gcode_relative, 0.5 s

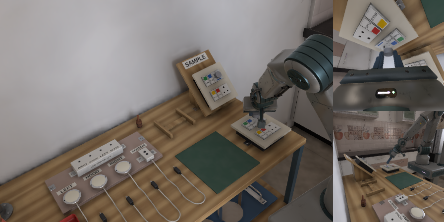R 494 -29 98, 46 -33 -83, 57 82 0, 27. Base. Camera -208 698 886, 71 -35 -61, -51 -86 -9

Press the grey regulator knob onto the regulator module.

G91 G1 X1.7 Y-5.2 Z0.5 A0.0 B0.2 C11.3 S15.5
